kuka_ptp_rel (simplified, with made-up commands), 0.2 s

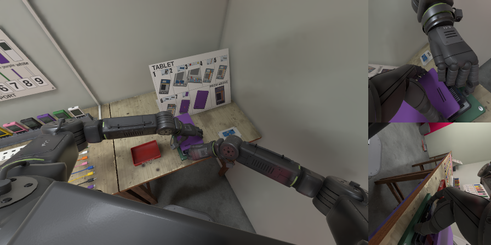R joints 42 34 -80 102 71 -37 -81, 394 28 25, 46 31 -83, -56 83 0, 36, tips 18 6 105, 17 72 106, 5 37 59, -8 34 53, -18 33 48. L joints 46 43 -77 109 47 -45 12, 438 58 50, 1 -2 -100, -56 83 -2, 81, tips 13 18 100, 18 -97 100, 3 -97 102, -11 -96 99, -24 -88 85. Torso joints 782. Base. Head 13 54. Camera 119 13 642, 57 13 -81, 22 -97 0

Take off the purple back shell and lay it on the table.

R: GRIP(44.3)
R: SET_middle({middle_x 0.0, middle_y -0.1, middle_z 2.0})
R: SET_ring({ring_x 0.0, ring_y 0.0, ring_z 1.4})
L: SET_thumb({thumb_x -1.0, thumb_y 0.8, thumb_z 0.1})
L: SET_ring({ring_x 0.1, ring_y 1.4, ring_z 0.3})
